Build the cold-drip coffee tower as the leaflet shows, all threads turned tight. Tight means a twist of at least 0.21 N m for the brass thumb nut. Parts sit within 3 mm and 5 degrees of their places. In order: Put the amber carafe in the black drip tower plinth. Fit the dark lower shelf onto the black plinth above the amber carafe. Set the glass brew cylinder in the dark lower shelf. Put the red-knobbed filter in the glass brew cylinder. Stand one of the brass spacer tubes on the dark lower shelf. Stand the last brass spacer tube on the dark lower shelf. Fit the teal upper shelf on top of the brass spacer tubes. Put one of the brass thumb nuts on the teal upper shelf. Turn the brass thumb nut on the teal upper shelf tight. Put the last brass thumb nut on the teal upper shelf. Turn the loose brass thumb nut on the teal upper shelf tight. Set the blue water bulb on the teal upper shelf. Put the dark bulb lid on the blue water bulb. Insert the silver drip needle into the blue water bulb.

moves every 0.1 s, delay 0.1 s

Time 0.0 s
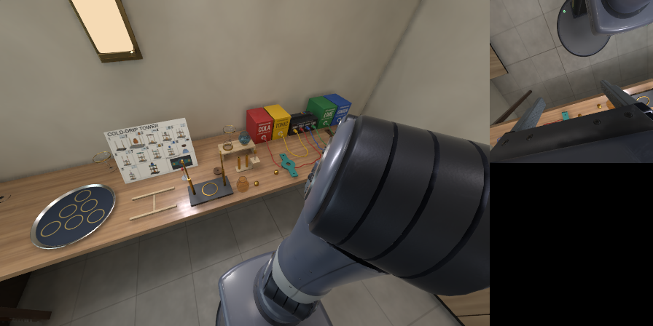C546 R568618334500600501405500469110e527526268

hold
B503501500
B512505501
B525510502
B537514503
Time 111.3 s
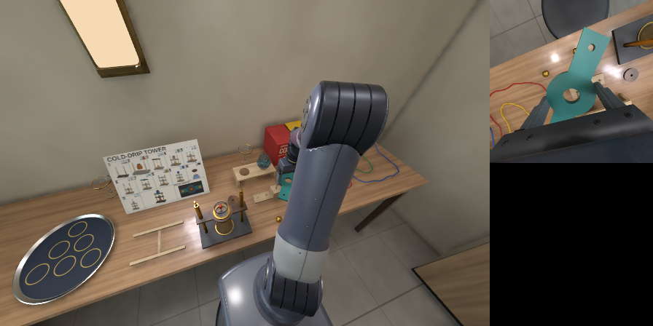C546 R548647366498600498402498478086e536534306

R462467487500514500500
R462468488500513500500
R461468488500513500500
R460469487500513500500
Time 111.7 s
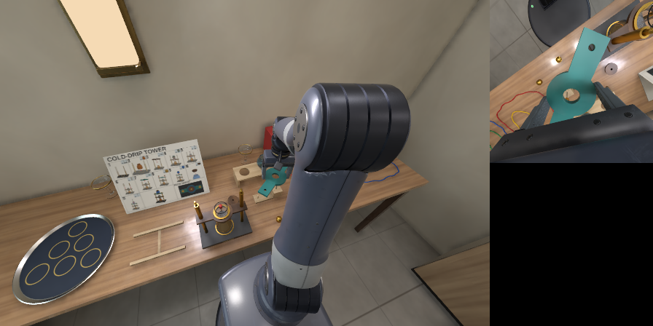C546 R531632360498600499400498499086e530529292

R459473487500514500500
R457476487500514500500
R455482486500514500500
R452486485501514501500
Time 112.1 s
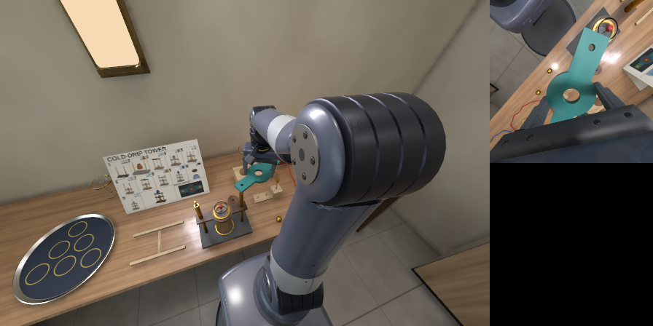C546 R513621354499600499402499520086e527527281

R452492485501514501500
R452496485500514500500
R450498485500513500500
R451500485500513500500
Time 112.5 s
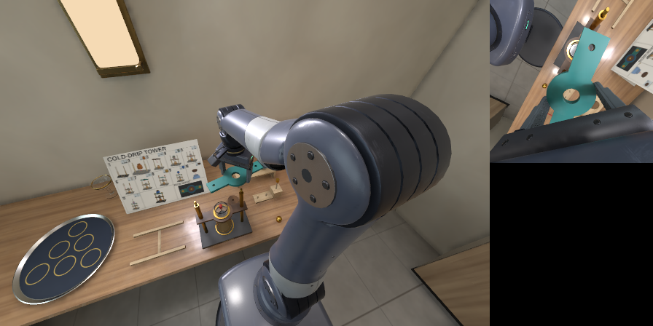C546 R491618348499600500408499540086e525526277

R453502485500513501500
R457504486500512501500
R469506490500508500500
R482508495500504500500
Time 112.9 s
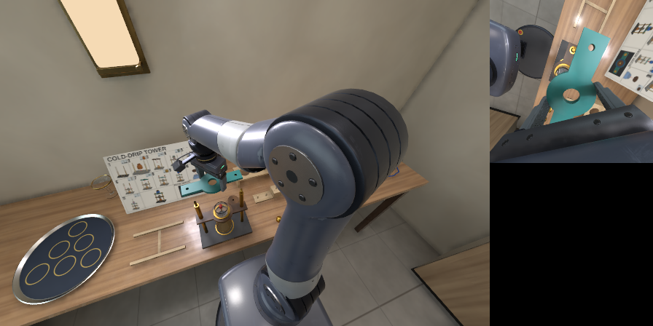C546 R472619341500600500417499556086e521527280

R493506498500502501500
R499502500
hold
hold
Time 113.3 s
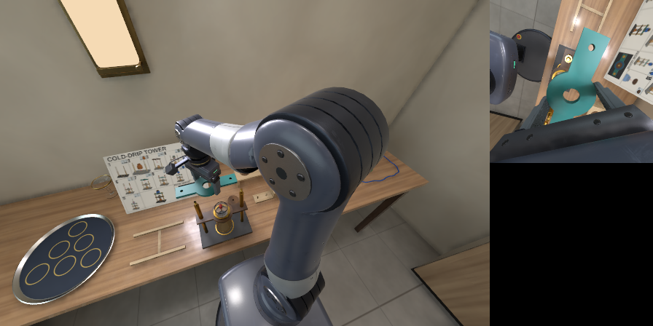C546 R469621341499600500418499558087e519527281

hold
hold
hold
R502500501
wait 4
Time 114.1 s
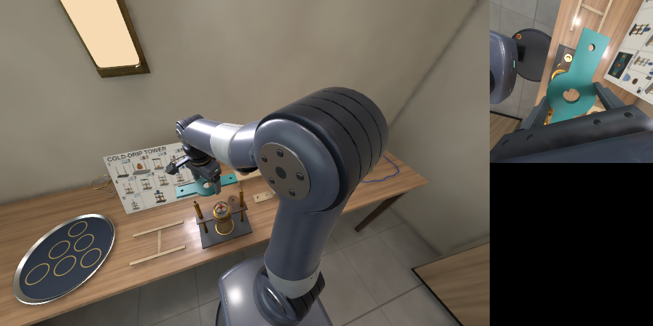C546 R469621341499600500418499558087e519527282

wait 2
R506502498
R511505495
R513507494
R514507494
R514507494
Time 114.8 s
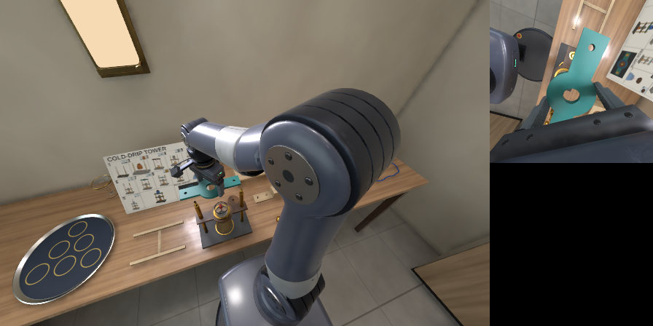C546 R473623339499600500418499558086e520527280

R513507495
R510507496
R506507497
R503507499
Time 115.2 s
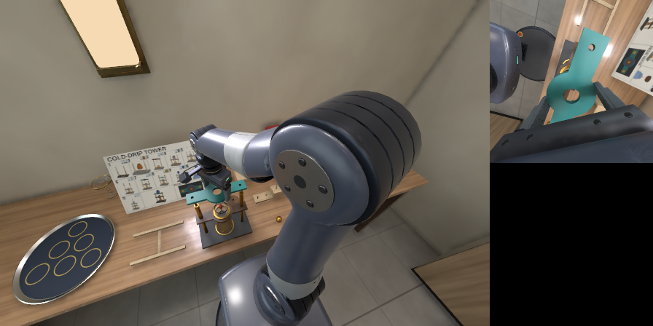C546 R478627337499600500418499558086e522527278

R502507500
R501506500
R501506500
R501507500
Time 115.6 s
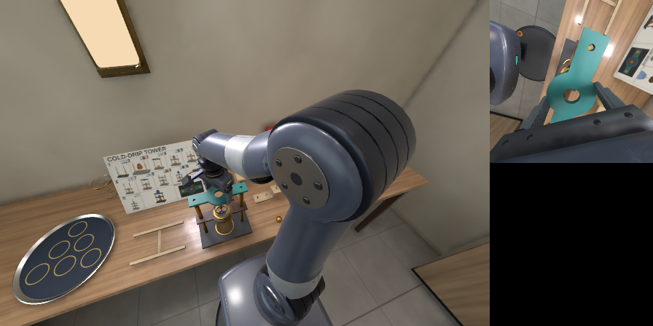C546 R478630337499600500418499558086e522527279

R501507500
hold
R501501499
hold
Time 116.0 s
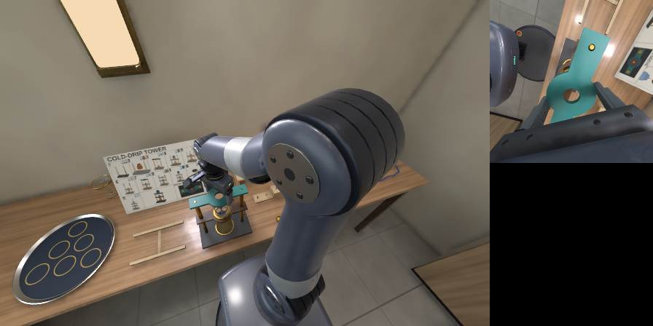C546 R478633337499600500418499558086e521527280

hold
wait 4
R501500500499499500500
R501503500
R501507500500500500500
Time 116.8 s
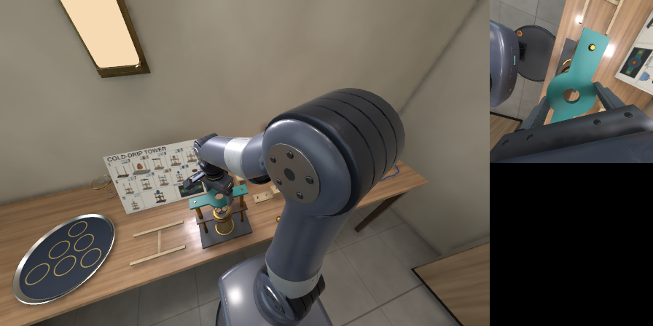C546 R478633337499600500418499557086e521527280

R501508499
R501506500
R500503500
hold
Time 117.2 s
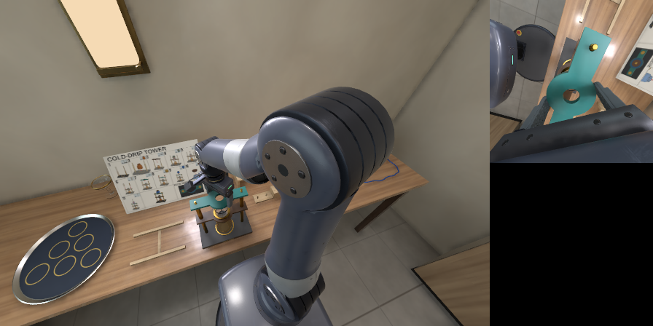C546 R479636337499600500418499557086e520527282

hold
hold
R501500499500500501516
hold
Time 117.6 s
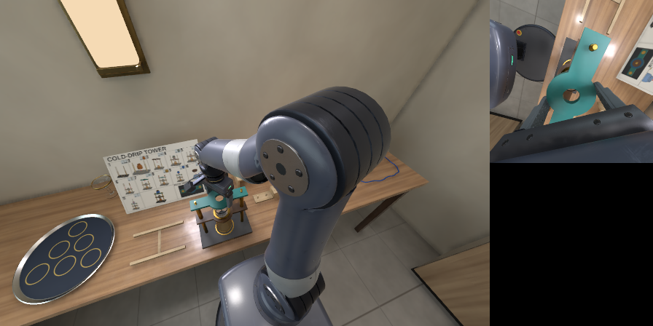C546 R478636337499600500418499557086e519527282

hold
hold
hold
hold
R501485501
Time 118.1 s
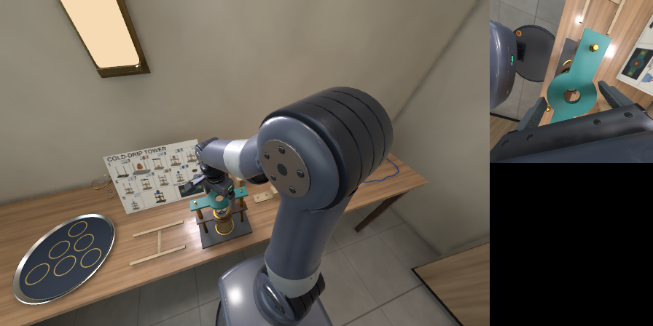C546 R478636337499600500418499557102e520527282

R505470501500499500489
R519465503500495500500
R535470505500492500475
R546483507499489500500
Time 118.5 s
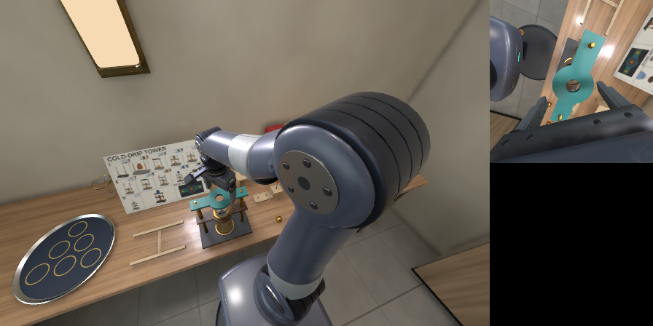C546 R482626337499600500416499555093e524526276

R552495507499487499480
R555503508500487499500
R555508508500486499487
R552517508500485499500
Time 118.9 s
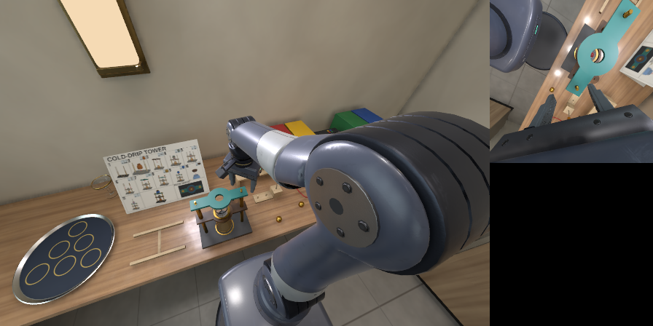C546 R503622340498600500408499539064e529526269

R546527506500484499497
R538537505500484499500
R532545504500485499500
R525550504500486500500
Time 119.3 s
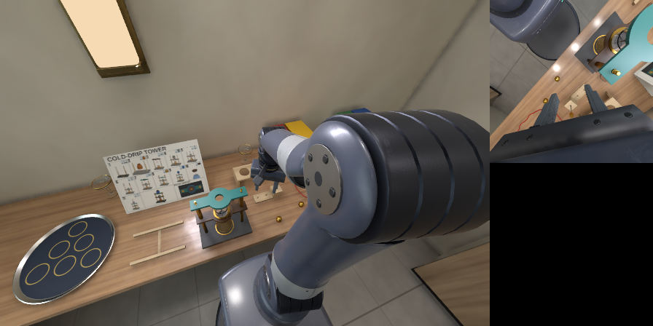C546 R523633343499600500401499517052e528526274

R520551503500486500500
R518552502501486499500
R518552502501487499500
R519551502500487500500
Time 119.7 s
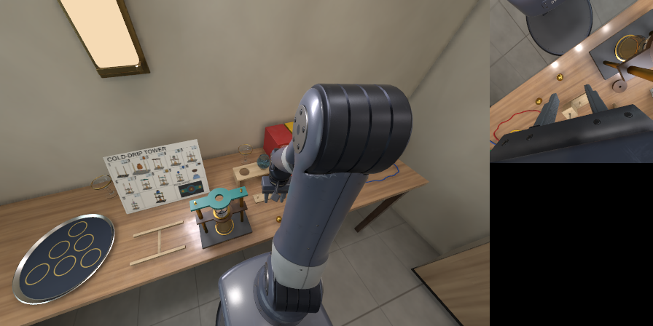C546 R533655345499600500400499496052e530529293

R519551502500487500500
R517549502501487500500
R515545502501489500500
R510535501500493500500
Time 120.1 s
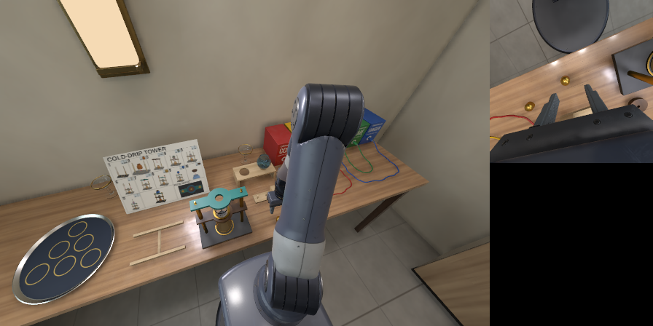C546 R541677346500600500403499477052e536539317

R505524500500496500500
R502511500
R501503500
hold
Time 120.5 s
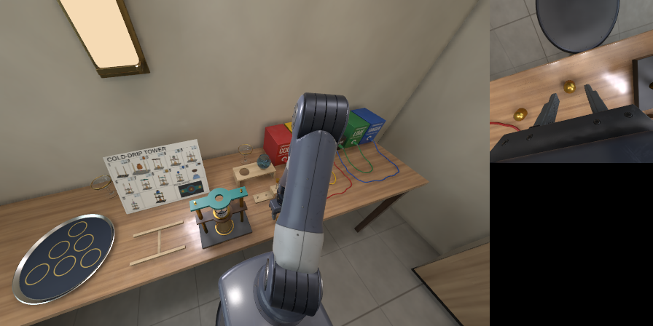C546 R544689346499600500405499469052e540548327

hold
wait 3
R499499499
hold
hold
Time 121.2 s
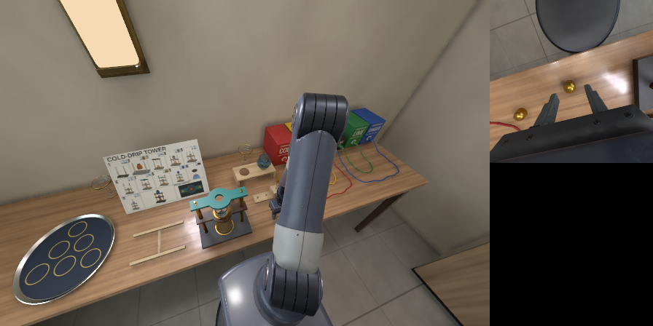C546 R543688346500600500405500470052e539547328

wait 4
R501507500
R503515501501500500500
R503519501
R501519500500500500488
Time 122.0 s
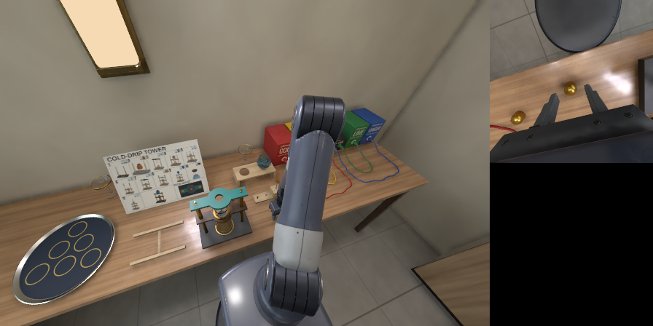C546 R544693346500600501405500470052e540550330

R500516500
R500511500
R500505499
hold
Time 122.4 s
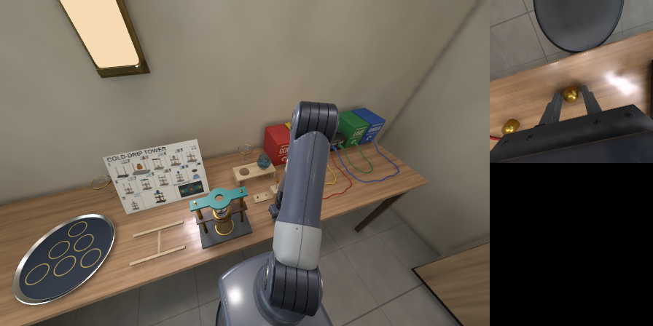C546 R544699346500600500405500470040e542556336

hold
R500499500501500500475
hold
R501500499500500500500
hold
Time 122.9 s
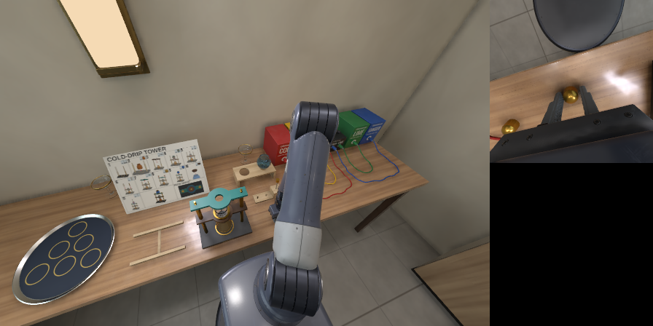C546 R544699346500600501405500470030e542556336

hold
R500500500
hold
hold
hold
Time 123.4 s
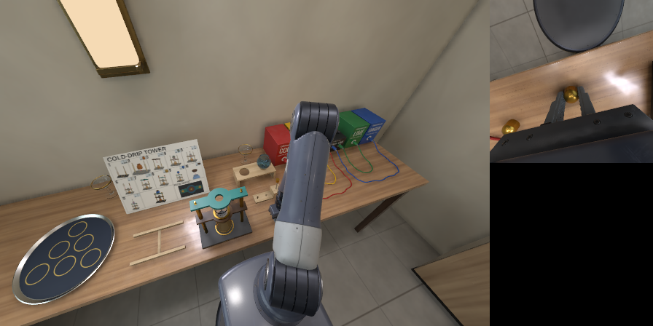C546 R544699346500600501405500470027e542556336

R499485500500499500500
R497469499500497500500
R490458497500492500500
R483454495500487500500
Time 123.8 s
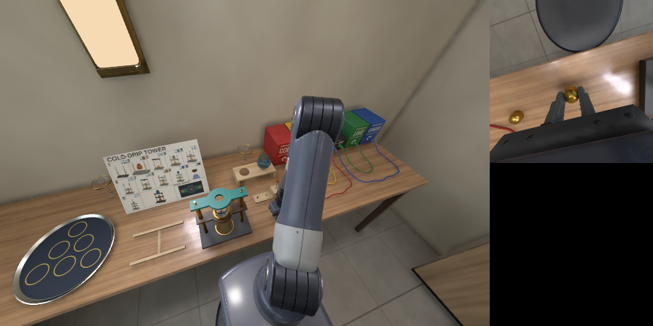C546 R543690346500600501406500466027e540551331

R479454495500484500500
R477454495500482500500
R476456495500482500500
R476456495500481500500
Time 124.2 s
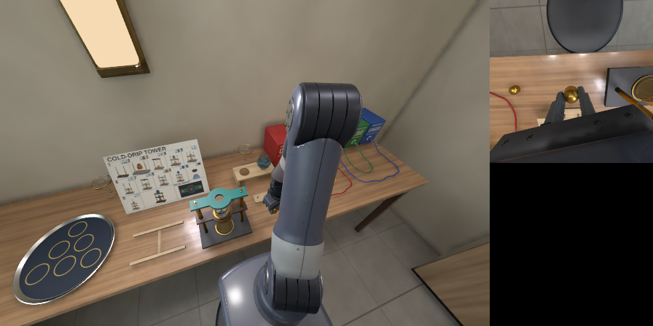C546 R534670344500600501417501444027e532536311

R476456495499481501500
R477456495499482501500
R477456495500482500500
R476456496500481500500
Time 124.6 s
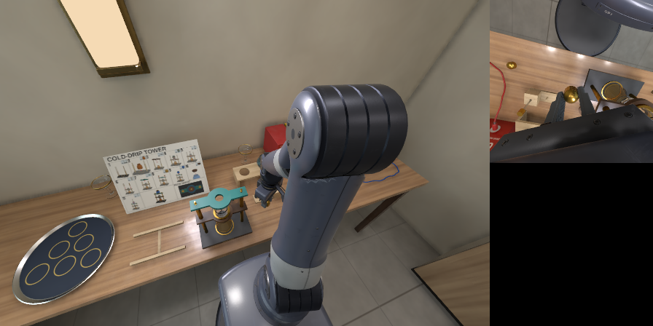C546 R523651342500600501436500423027e527528290

R475455496500481501500
R476456496500482501500
R476457496500482500500
R475458496499481500500
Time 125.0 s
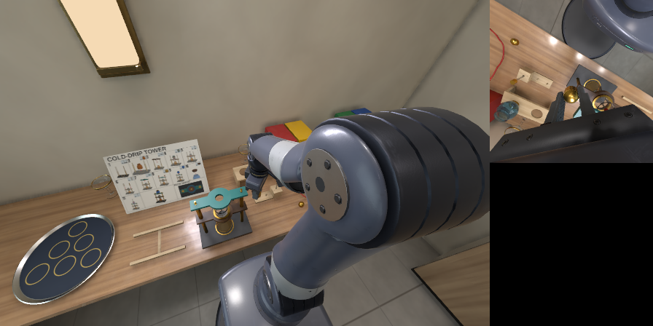C546 R512631340499600501460501408027e528526272

R472464496499481500500
R469469495500482501500
R465477494500482501500
R462483493500481500500
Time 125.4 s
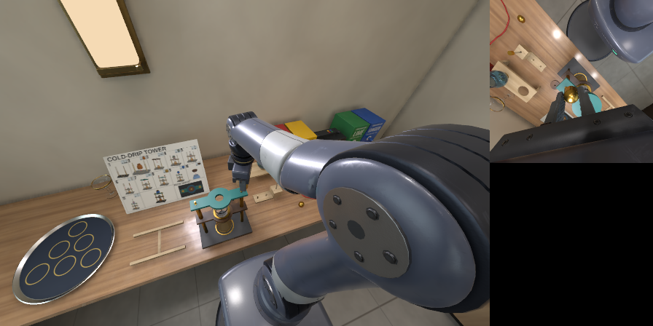C546 R499616338499600501487501401027e530526266

R458491492500481500500
R454498491500482501500
R452503491499482501500
R451505491499481501500
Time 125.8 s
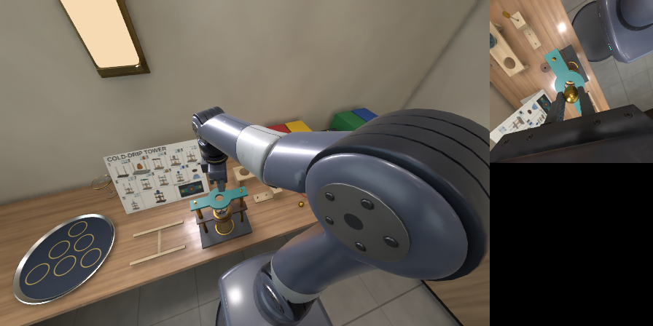C546 R480613334500600501515501401027e529526269

R453506491500482501500
R458507492500484501500
R469509494500489501500
R483511497500494501500
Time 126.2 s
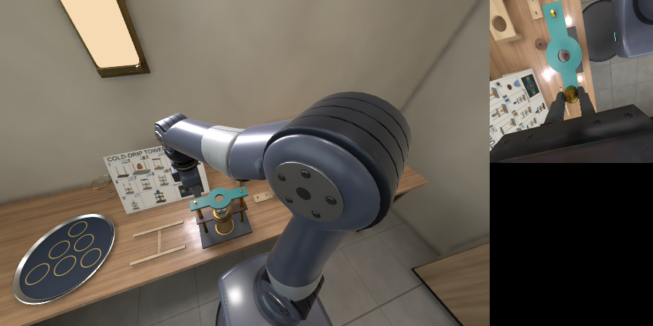C546 R461616330499600500540500408027e521527277

R494508499500497500500
R499503500500499500500
hold
hold
